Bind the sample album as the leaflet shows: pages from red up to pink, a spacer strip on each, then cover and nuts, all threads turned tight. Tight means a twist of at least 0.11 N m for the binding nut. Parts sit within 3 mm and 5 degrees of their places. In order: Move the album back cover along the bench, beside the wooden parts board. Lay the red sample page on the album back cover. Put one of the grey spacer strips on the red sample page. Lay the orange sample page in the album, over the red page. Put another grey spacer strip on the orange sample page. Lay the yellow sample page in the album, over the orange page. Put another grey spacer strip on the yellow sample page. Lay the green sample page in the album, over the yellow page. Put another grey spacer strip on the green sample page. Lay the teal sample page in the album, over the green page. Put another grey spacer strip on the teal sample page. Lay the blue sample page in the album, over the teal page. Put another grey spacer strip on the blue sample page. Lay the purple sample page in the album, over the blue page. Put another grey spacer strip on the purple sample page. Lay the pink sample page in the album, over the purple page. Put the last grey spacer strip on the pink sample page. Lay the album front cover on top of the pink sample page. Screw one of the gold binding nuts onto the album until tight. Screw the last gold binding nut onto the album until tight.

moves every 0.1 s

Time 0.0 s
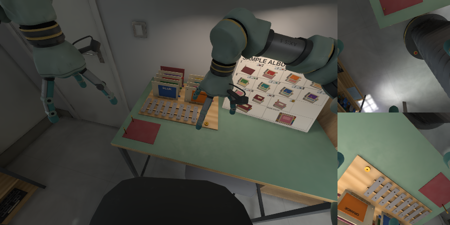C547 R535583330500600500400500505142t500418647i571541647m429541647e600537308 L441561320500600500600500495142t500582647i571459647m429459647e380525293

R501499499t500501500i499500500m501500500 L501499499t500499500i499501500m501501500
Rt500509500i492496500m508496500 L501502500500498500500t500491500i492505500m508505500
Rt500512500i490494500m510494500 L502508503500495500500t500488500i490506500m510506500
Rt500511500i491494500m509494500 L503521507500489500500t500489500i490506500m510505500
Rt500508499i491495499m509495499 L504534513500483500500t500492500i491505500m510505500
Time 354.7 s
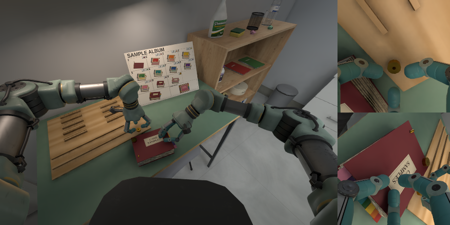C546 R493628333429564471438461568016t500485646i514508647m486508647e593583311 L460635351500600500453500588033t500524632i521488632m479488633e399564319

L500499500500497500500
hold
hold
L501502499
Rt500489504 L501505499
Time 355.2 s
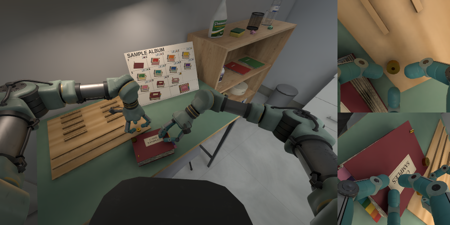C546 R493628333429564471438461568016t500484646i514508647m486508647e593583311 L460635352500600500448500586033t500524632i521488632m479488633e399564319

L501510498
L500512499
L500513499
L500512499
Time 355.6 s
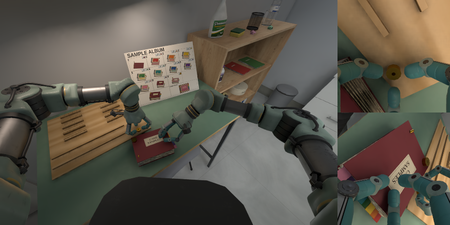C546 R493628333429564471438461568016t500484646i514508647m486508647e593583311 L460639352500600500448500586033t500524632i521488632m479488633e400567319

L501509499
L501505499t500496500i497502500m504502500
Lt500488500i490506500m511506500
L500500499t500498500i498501499m503501499
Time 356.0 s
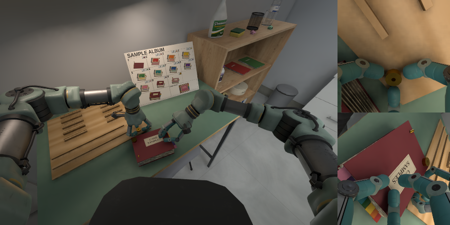C546 R493628333429564471438461568016t500484646i514508647m486508647e593583311 L461642352500600500448500586029t500522632i520489632m480489633e400568319

Lt500497498i495503497m505503497
Lt500497497i495503496m505503496
Rt500490504
Rt500490503
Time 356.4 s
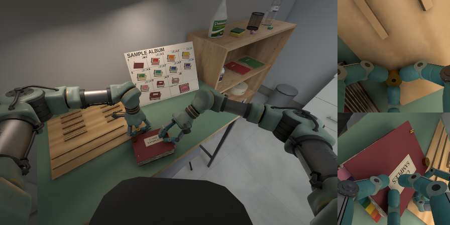C546 R493628333429564471438461568016t500484646i514508647m486508647e593583311 L461642352500600500448500586018t500517631i515492631m486492631e400568319

hold
L500498499500499500500
L500496499500496500500
Rt500490504 L500492499500492500500
Rm499500500 L501485497500486500500
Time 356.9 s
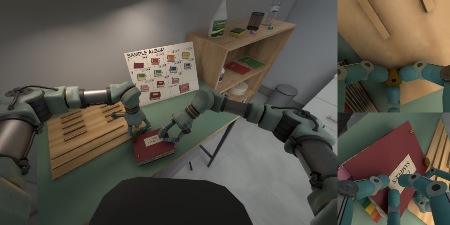C546 R493628333429564471438461568016t500484646i514508647m487508647e593583311 L460641352500600500445500583017t500517631i515492631m486492631e400568319

L502477494500480500500
L503467486500476500500
L504461478500475500500
L507462465500475500500
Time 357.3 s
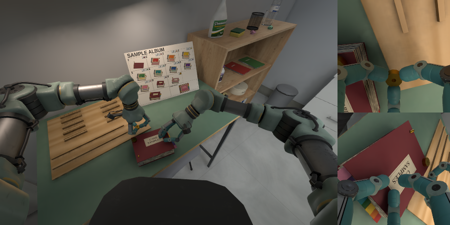C546 R493628333429564471438461568016t500484646i514508647m486508647e593583310 L461632348500600500425500566017t500517631i515492631m486492631e398565318

L510468454500475500500
L512480443499475500500
L513491439499475500500
L514502442499475500500
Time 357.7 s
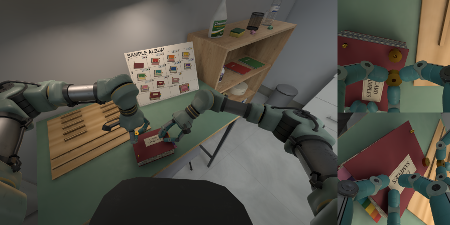C546 R493628333429564471438461568016t500484646i514508647m486508647e593583311 L464623333500600501410500544017t500517631i515492631m486492631e396564317

Rt500490505 L515506450499475500500
L513508464499479500500
L510507477499485500500
Rt500490504 L506505488500492500500
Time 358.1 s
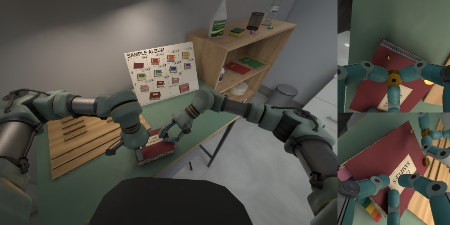C546 R493628333429564471438461568016t500485647i514508647m486508647e593583311 L469626316500600500401500516017t500517631i515492631m486492631e399570318

hold
hold
hold
Rt500490503
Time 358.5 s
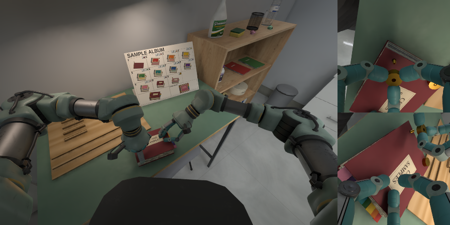C546 R493628333429564471438461568016t500485646i514508647m486508647e593583311 L470627315500600500401500513017t500517631i515492631m486492631e400572319

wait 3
L499500499
L498501498
L497504495
L496506494e496502497
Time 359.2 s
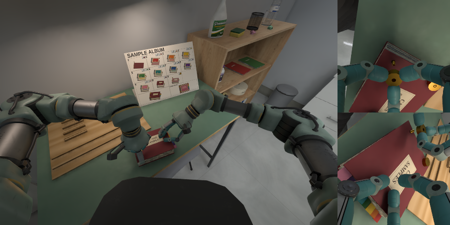C546 R493628333429564471438461568016t500485646i514508647m486508647e593583311 L469627314500600500401500513017t500517631i515492631m486492631e400572318

Rt500490503 L496506494e496502497
L496504495e498499498
Le499499499
Rt500490504
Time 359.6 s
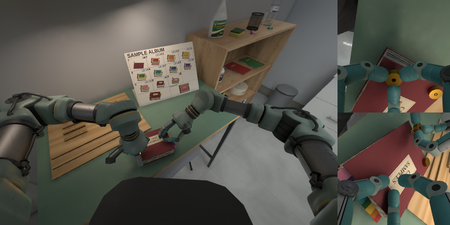C546 R493628333429564471438461568016t500485646i514508647m486508646e593583311 L468630313500600500401500513017t500517631i515492631m486492631e399572317

hold
hold
hold
L500501499
L500503499
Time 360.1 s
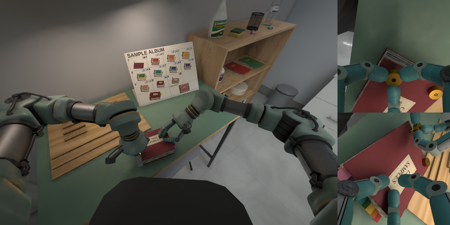C546 R493628333429564471438461568016t500485646i514508647m486508647e593583311 L468629313500600500401500513017t500517631i515492631m486492631e398572317

L500505499500500501500
L501505499
L501505499
L500505499
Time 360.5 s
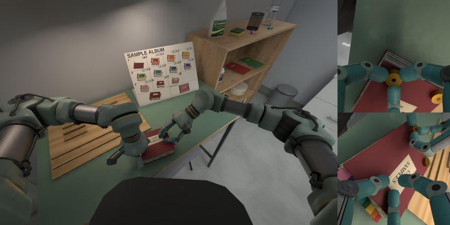C546 R493628333429564471438461568016t500485646i514508647m486508647e593583311 L468632313499600500401499513017t500517631i515492631m486492631e399573317

hold
L500501499
L500499499
hold
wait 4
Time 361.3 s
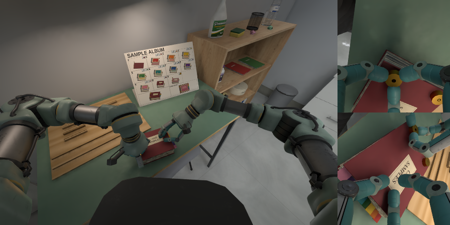C546 R493628333429564471438461568016t500485646i514508647m486508647e593583311 L468632313499600500401499513017t500517631i514492631m486492631e399574317

L500499499500522500500t500497499i495503498m505502498
L500499499500544500500t500496498i494503497m507503496
L500499499499562500500
Rt500490505 L500500499499565500500i494504497
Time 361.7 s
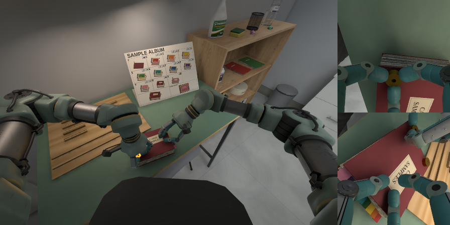C546 R493628333429564471438461568016t500485646i514508647m486508647e593583311 L468632313499600500420499560017t500517631i514491631m486492631e399570318

L500500499499565500500
L500500499500565500500
Rt500490504 L500499499500565500500
L500499500500566500500e505475504
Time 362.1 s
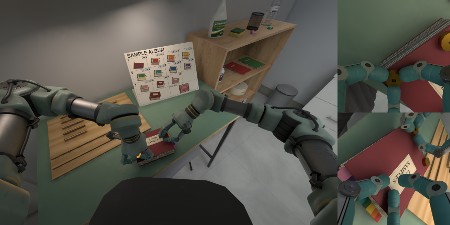C546 R493628333429564471438461568016t500485647i514508647m486508647e593583311 L468632312499600500486500599017t500517631i514492631m486492631e400562319

L500499500499566500500
R500504499t500490503 L500499500499566500500
L500500499500565500500
L500499499500565500500
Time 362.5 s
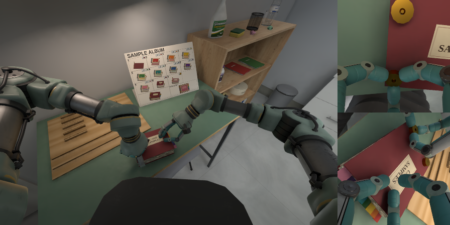C546 R493628334429564471438461568016t500485646i514508647m486508647e593583311 L468632313499600500561500579017t500517631i514492631m486492631e401554321

Rt500490503 L500499499500565500500
Rt500490503 L500499500499565500500e509477502
L500500500499565500500
L500499500500565500500
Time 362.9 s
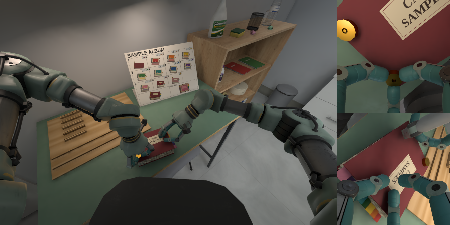C546 R493628334429564471438461568016t500484646i514508647m486508647e593583311 L468632313499600500598501522017t500517631i514492631m486492631e404546321

L500499499500565500500
L500499499500566500500
L500499499499566500500
L500499499499565500500e514478501
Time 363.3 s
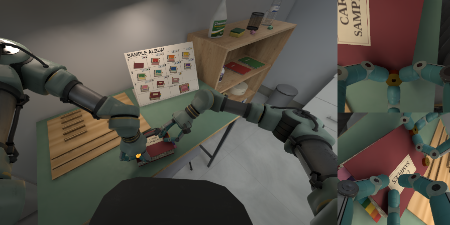C546 R493628334429564471438461568016t500484646i514508647m486508647e593583311 L468632313500600500578500437017t500517631i514492631m486492631e408539322

L500500499499565500500
L500499499500565500500e509488500
L500499499500565500500e503498500
L500499499500565500500i494505495m507502496e501501500
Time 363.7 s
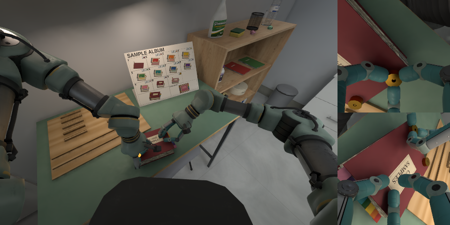C546 R493628333429564471438461568016t500484646i514508647m486508647e592583311 L468632313500600500510500401017t500517631i514492631m486492631e411534322

Rt500491504 L500499499499566501500e500502501
L500500499500566501500i495503497m505502498e502500501
L500500499500566500500t500499499i498501499m502501499e500501500
L500499499500562500500t500501500i500499500m499500500
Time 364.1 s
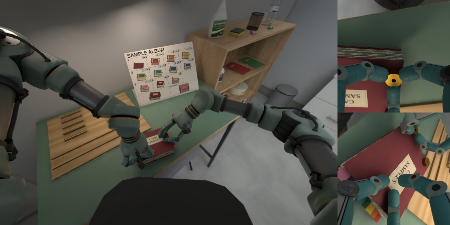C546 R493628333429564471438461568016t500485646i514508647m486508647e593583311 L468632313499600500444500417017t500517631i514491631m486492631e411534322

L500499499499543500500t500502500i502499500m498499500
L500499499500522501500t500503500i503499500m497498500
Lt500504500i504499500m497498500
Rt500491503 L500500499500501500500
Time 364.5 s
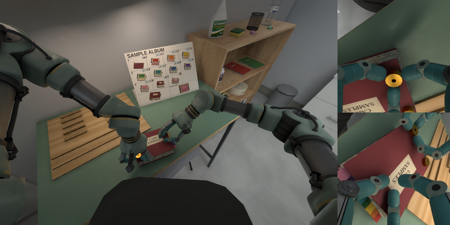C546 R493628333429564471438461568016t500485646i514508647m486508647e593583311 L468632312499600500417499445025t500521631i517490631m482490631e413532322

Lt500503501i503499501m498499501
Li502499501m498499501
L500499499500499500500m498499501
L500498499500493500500
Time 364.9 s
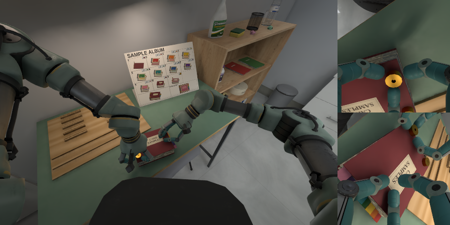C546 R493628333429564471438461568016t500484646i514508647m486508647e593583311 L468632312499600500417499444029t500523632i520489632m480489632e412532322

L500498499500483499500
L500498499500466499500
L500498500500451499500t500501500
L500499500500441500500
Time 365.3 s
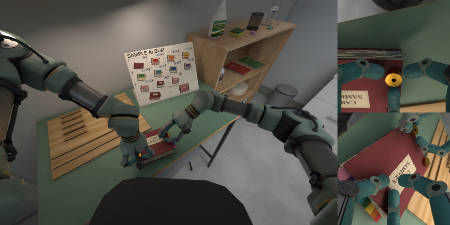C546 R493628333429564471438461568016t500484646i514508647m486508647e593583311 L468632313500600500448500415030t500523632i520489632m480489632e409535322

L500499499500437500500
L500499499500436500500m500499500
Rt500492504 L500499499500436500500
L500499499500436500500
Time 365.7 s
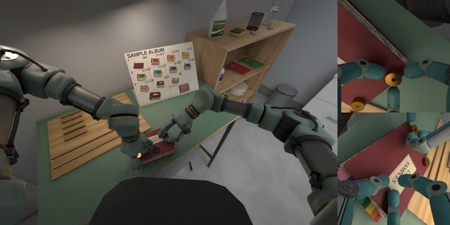C546 R493628333429564471438461568016t500485646i514508647m486508647e593583311 L468632312500600500513500401030t500524632i520489632m480488632e405543321

L500499499500437500500
L500499499500437500500
Rt500491503 L500499500500437500500
L500500499500436500500
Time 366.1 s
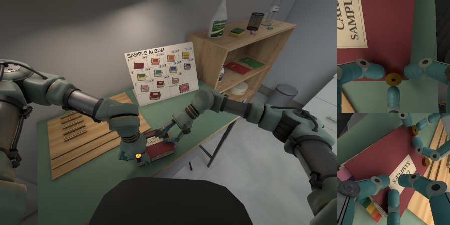C546 R493628333429564471438461568016t500485647i514508647m486508647e593583311 L468632313500600500584499446030t500524632i520489632m480488632e402550321

L500500500500436500500
L500500499500436500500
Rt500491503 L500499499500436500500
L500499499500436500500
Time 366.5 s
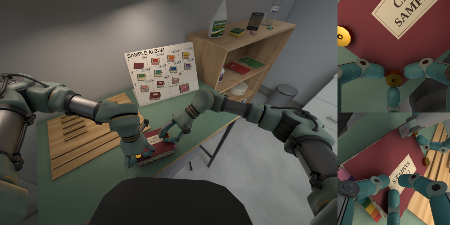C546 R493628333429564471438461568016t500485646i514508647m486508647e593583311 L468632313501600500598499521030t500524632i520489632m480488632e400558320

L500499499500437500500
L500499499500437500500
L500499499500437501500
L500499499500436501500
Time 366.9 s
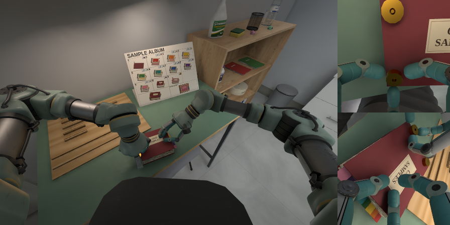C546 R493628333429564471438461568016t500485646i514508647m486508647e593583311 L468632312501600500564500577030t500524632i520489632m480488632e398566318

L501499499500436500500
L501499499500436500500
L500499499500437500500
L500499500500437500500
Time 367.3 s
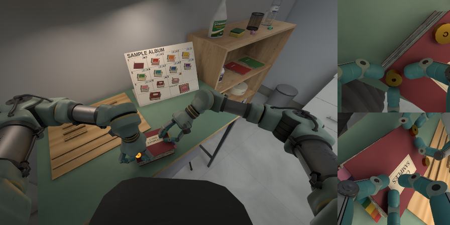C546 R493628333429564471438461568016t500485646i514508647m486508647e593583311 L468632312500600500482500598030t500524632i520489632m480488632e398573317

L500500499500437500500
L500500499500436500500
L500499499500436500500t500496500i497502500m503502500
L501499499500436500500t500495500i496502500m504503500
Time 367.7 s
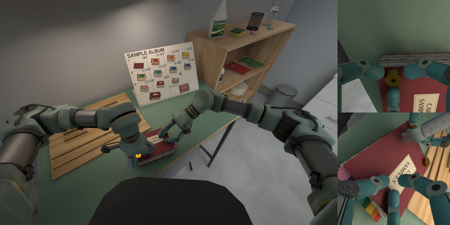C546 R493628334429564471438461568016t500485646i514508647m486508647e593583311 L468632313500600500418500557028t500522632i519489632m481489632e398581315

L501499499500440500500e503515497
L500500499499458500500t500496500i496502500m504503500
Li496502500m504502500
Lt500497500
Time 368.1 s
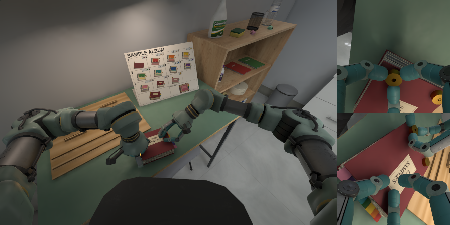C546 R493628334429564471438461568016t500485646i514508647m486508647e593583311 L468632313501600500401501514019t500518632i515491633m485491633e399585314

Lt500500499i498501499m502501499
L500499499t500498498i495503496m505503496
L500499499500504500500t500496497i492505494m508505494
L500499499501523500500t500495497i492505494
L500498499501545500500i492504495
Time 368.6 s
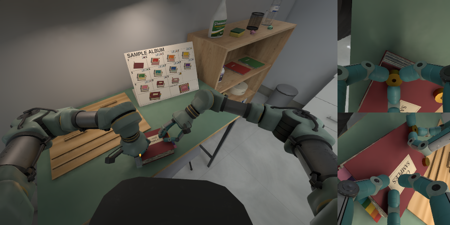C546 R493628333429564471438461568016t500485646i514508647m486508647e593583311 L468632312500600500402501521017t500517631i514492631m486492632e399585314

L500498499501561500500
L500498500500566500500
L500498500500567500500i494505496
L500498500500568500500
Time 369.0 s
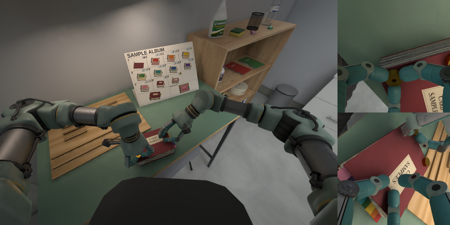C546 R493628333429564471438461568016t500485646i514508647m486508647e593583311 L468632312500600500453500588017t500517631i513492631m486493632e398577316

L500498500500568500500
L500498500500568500500
L500498499500567500500
L500498499500567500500
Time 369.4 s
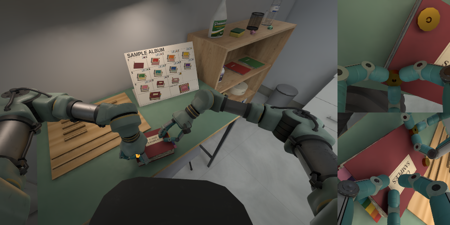C546 R493628334429564471438461568016t500485646i514508647m486508647e593583311 L468632313500600500532500595017t500517631i514492632m486493632e398568318

L501498499500567500500
R501504498 L501498499500568500500
L500498499500568499500
L500498500500568499500
